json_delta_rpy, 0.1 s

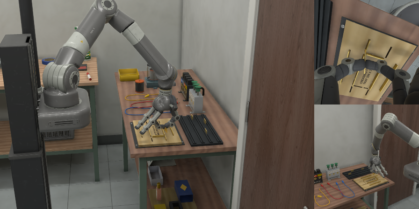R 514 145 47, -3 -1 -100, -97 -24 3, 0, tips 0 -14 157, 30 126 156, 0 5 159, -30 126 156. Base. Camera 113 -1625 911, 19 91 -38, 98 -20 1

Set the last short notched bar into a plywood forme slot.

{"arm": {"position": {"x": -1.2, "y": 8.1, "z": 0.6}, "rotation": {"roll": 0.0, "pitch": 0.0, "yaw": 4.1}}}
